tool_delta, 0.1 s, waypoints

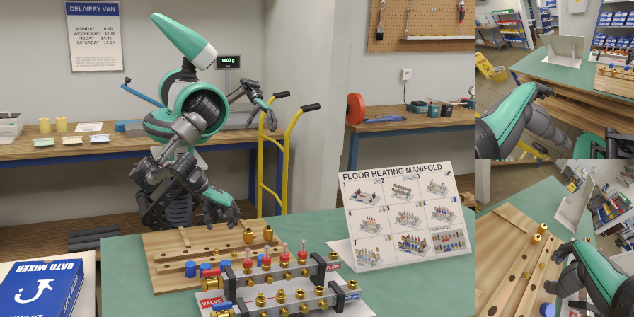R -46 592 1173, 0 100 -1, 97 0 23, 44, tips 15 17 124, 24 76 125, 6 76 125, -10 40 66, -22 39 59. L 97 461 1846, -25 84 -47, -86 3 52, 96, tips 15 12 123, 21 -106 124, 4 -106 125, -13 -107 122, -28 -104 102. Base. Camera 724, 0 31 95, 100 -1 0

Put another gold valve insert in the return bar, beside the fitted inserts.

R522495535500501498501t500500500i500500500r500500500l500499499 L500499499 B500500500
